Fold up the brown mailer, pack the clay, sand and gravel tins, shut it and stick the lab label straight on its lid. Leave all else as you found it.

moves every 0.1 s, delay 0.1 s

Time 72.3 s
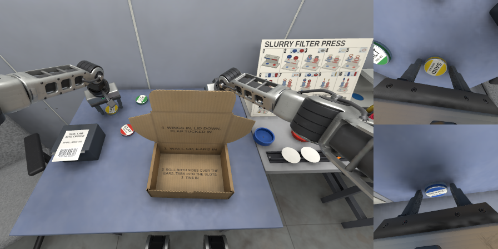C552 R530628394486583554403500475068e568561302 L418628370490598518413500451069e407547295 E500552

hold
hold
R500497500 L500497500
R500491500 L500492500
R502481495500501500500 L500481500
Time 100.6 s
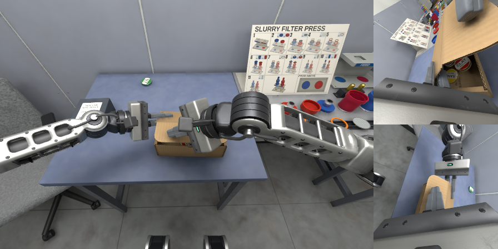C552 R490591313430566527466436570000e596573281 L488600336587531538497581441007e390565267 E500552

R502523519
R502518521 L501499499500500498500
R502517514 L501503495506501498500
R502518504 L502507492512501498500
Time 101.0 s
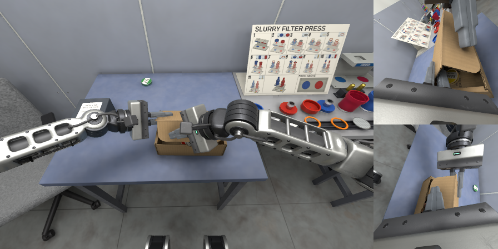C552 R490599319430566526466437570000e595574281 L488600337587530540498582442007e390567265 E500552

R502519497 L502510492516501498500
R502517496 L501510492515501498500
R501510498 L500507494510501498500
R501504501
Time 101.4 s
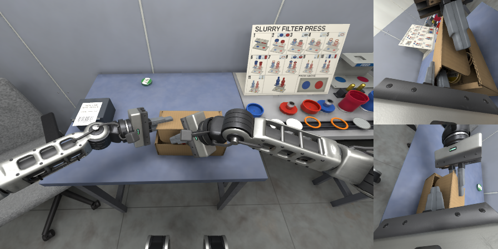C552 R490606317430567526466437570000e596576279 L488603335587521544498592460007e394576258 E500552

hold
hold
R501484492
R502470485
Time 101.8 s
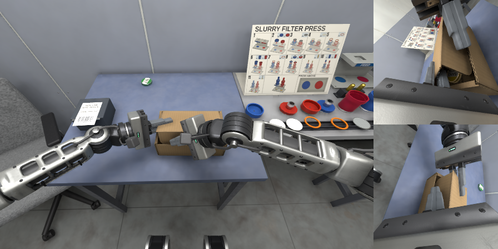C552 R490606316431567526465438570000e596576278 L488604335587519545499593463007e395578256 E500552

R508467496
R515475511
R518478519
R520482522 L500501500500500499506
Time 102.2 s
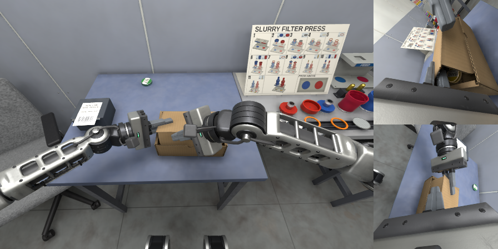C552 R494594316431567526466437570000e600570280 L488604334587519544498593463007e395578256 E500552

R523499525
R525515526 L497501500500500499509
R517520515 L486500501
R506516503 L473499502e495501484
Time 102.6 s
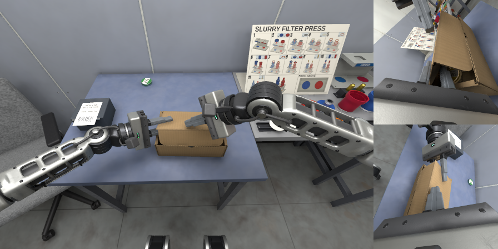C552 R504595327430567526466437570000e605566278 L487604334588519544499593463023e394579254 E500552

R500509497 L462499502e493500481
R501507498 L458498501500499500500e491498480
R500510496 L457490497501495501500e487492474
R500516494 L457483492502492502500e484488467
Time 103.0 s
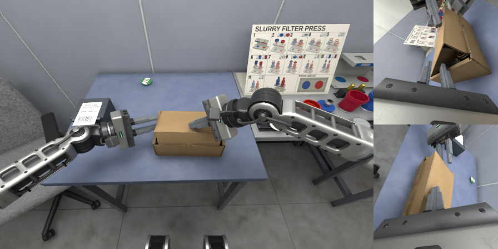C552 R504598326430566526466437570000e606567277 L473603334587519545499593463022e392578247 E500552

R500520493 L456483491503490503500e487488464
R500521494 L454488492503489503512e493493463
R500520496 L453496495503489502500e502501464
R499518497 L452504497503490502500e509507468
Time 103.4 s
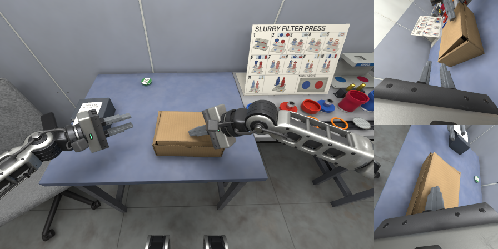C552 R504605324430567526466437570000e606570274 L454597331579520557500594466022e386573232 E500552

R500511499 L452509498503490503500e515513472
R500502500 L452511499503489503500e516513476
R501488500 L452513499502489502500e518515481
R503475501499499498500 L451513499502489502500e516513486
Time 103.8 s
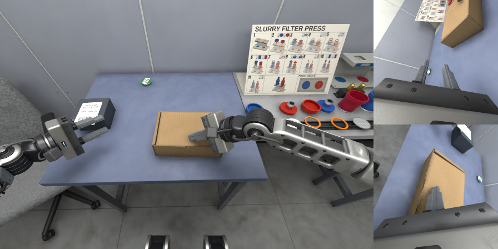C552 R504609323430567526466437570000e605571274 L430600329567521571502596471034e393579218 E500552

R516477509499493490500 L452512499503489503500e516513490
R530489516499486481500 L455511499503490503500e516513494
R537495520499483477500 L473507500501494502500e510508498
R538496519498482476500 L491502500e503502500
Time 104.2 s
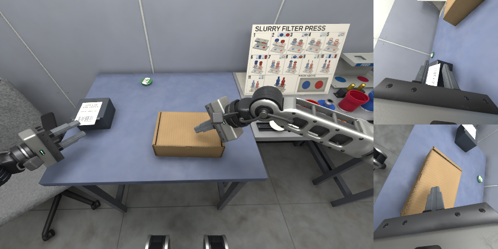C552 R513602328441579517446446565000e606560282 L410605328555520581502597474034e399583215 E500552

R538496519498483476500
R538496520499483476500
R538496519499483476500
R536496518499484477500
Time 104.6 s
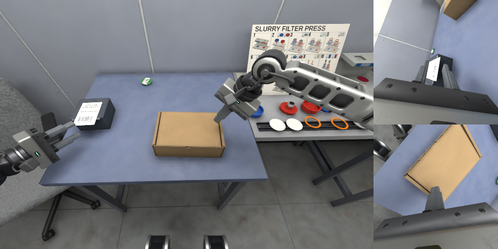C552 R529600336470595504416472547000e602551291 L410605328555521581502597474034e399583215 E500552

R523498512499490485500
hold
R501500500 L500500500
hold
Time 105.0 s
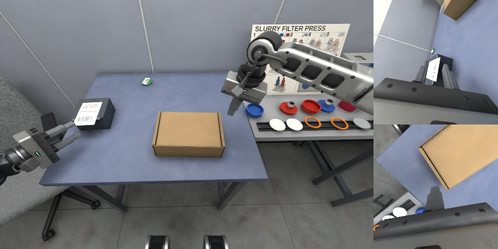C552 R537599340487599500408488536000e599548294 L410605328555521581502597474034e399583215 E500552

hold
hold
L498510512
L497518524501500499500
